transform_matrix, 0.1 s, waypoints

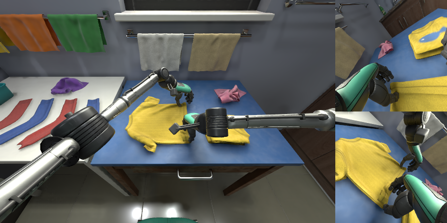R 471 -88 788, -1 0 -100, 98 18 -1, 40, tips 15 19 125, 21 75 125, 4 74 125, -13 75 122, -28 76 109. L 669 -91 786, 5 -11 -99, -36 92 -12, 40, tips 15 -20 125, 21 -75 126, 4 -74 126, -13 -75 122, -28 -76 109. Base. Head 0 33. Camera 183 0 1216, 70 0 -71, 0 -100 0
right matrix: -0.181 0.984 -0.007 0.471 0.984 0.181 0.003 -0.088 0.004 -0.006 -1.000 0.788; gripper: 0.040; thumb: 0.015 0.019 0.125; index: 0.021 0.075 0.125; middle: 0.004 0.074 0.125; ring: -0.013 0.075 0.122; little: -0.028 0.076 0.109
left matrix: -0.931 -0.363 0.047 0.669 -0.366 0.924 -0.111 -0.091 -0.003 -0.120 -0.993 0.786; gripper: 0.040; thumb: 0.015 -0.020 0.125; index: 0.021 -0.075 0.126; middle: 0.004 -0.074 0.126; ring: -0.013 -0.075 0.122; little: -0.028 -0.076 0.109
base: 0.000 0.000 0.000
head: -0.001 0.577

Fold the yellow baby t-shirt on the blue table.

right matrix: -0.247 0.969 -0.008 0.471 0.969 0.247 0.003 -0.083 0.005 -0.007 -1.000 0.794; gripper: 0.026; thumb: 0.015 0.029 0.125; index: 0.021 0.066 0.125; middle: 0.004 0.066 0.125; ring: -0.013 0.066 0.122; little: -0.028 0.066 0.109
left matrix: -0.931 -0.362 0.047 0.667 -0.365 0.924 -0.115 -0.087 -0.002 -0.124 -0.992 0.791; gripper: 0.025; thumb: 0.015 -0.029 0.125; index: 0.021 -0.066 0.126; middle: 0.004 -0.065 0.126; ring: -0.013 -0.066 0.122; little: -0.028 -0.067 0.109
head: -0.006 0.577
